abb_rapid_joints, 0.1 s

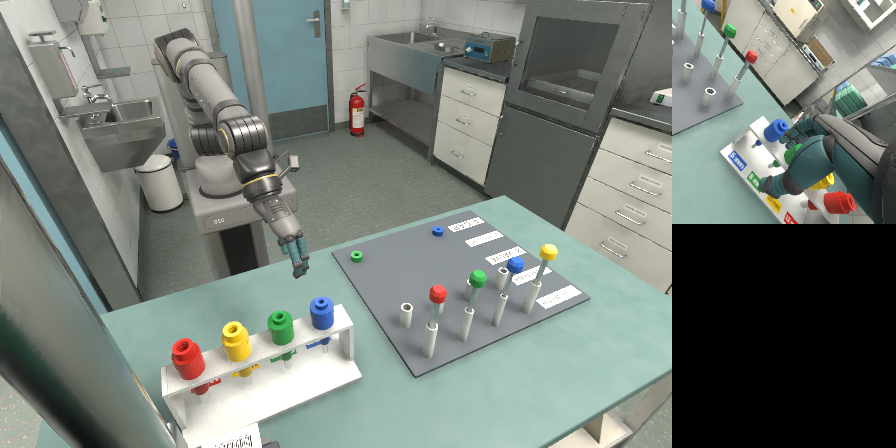R joints 20 25 29 89 -16 32 8, 597 49 191, 0 2 -100, 99 11 0, 52, tips 12 7 104, 17 71 105, 4 72 106. Torso joints 573. Base. Camera 1063 -58 595, -76 31 -58, 40 92 -3
MoveAbsJ [20.2,25.4,29.3,88.9,-16.4,32.0,7.7], vmax, fine, tool0;
g_MoveTo 51.6;
Set_thumb [12.4,7.2,104.4];
Set_index [17.4,70.8,105.4];
Set_middle [3.8,72.0,105.5];
Set_torso [573.0];
Set_base [0.0,0.0,0.0];

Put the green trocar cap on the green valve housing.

MoveAbsJ [18.0,22.9,32.3,98.4,-16.1,25.6,6.1], vmax, fine, tool0;
Set_thumb [12.5,7.8,104.4];
Set_index [17.3,70.3,105.4];
Set_middle [3.7,72.5,105.4];
